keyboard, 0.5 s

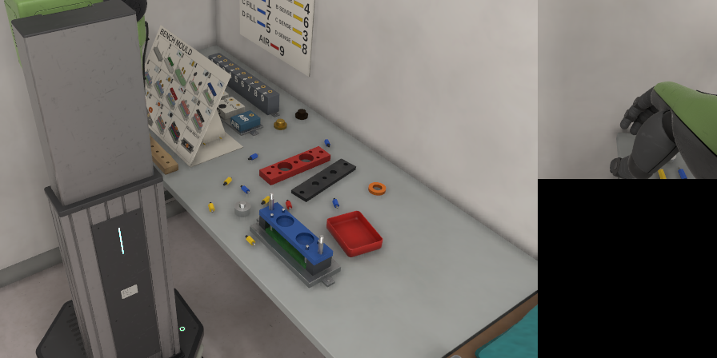R -625 906 1826, -36 93 8, -23 -18 96, 41, tips 15 19 125, 24 74 126, 6 75 125, -10 40 67. Base. Camera 1085, 1 60 80, 100 -2 0

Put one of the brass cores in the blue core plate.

> d26 r6 w35 k1 e3 l4 x1
